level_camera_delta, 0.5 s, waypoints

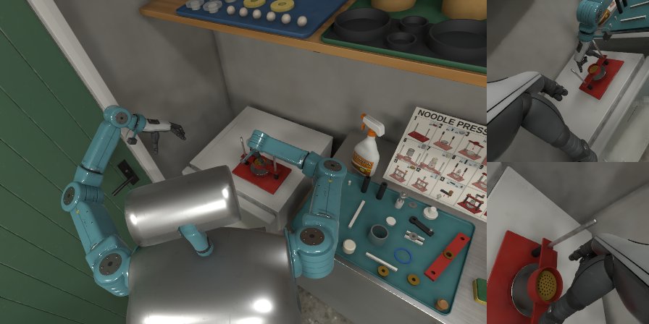R -76 919 812, 17 98 7, -39 0 92, 70, tips 15 -12 123, 16 102 125, 6 44 75. L -396 715 732, 0 100 0, -84 0 -54, 96, tips 15 12 123, 21 -106 124, 4 -106 125. Base. Camera 986, -12 76 64, 99 15 0

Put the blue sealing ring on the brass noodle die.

R500475500500500500476t500517500i499483492m500500500 L500500500 B500500500
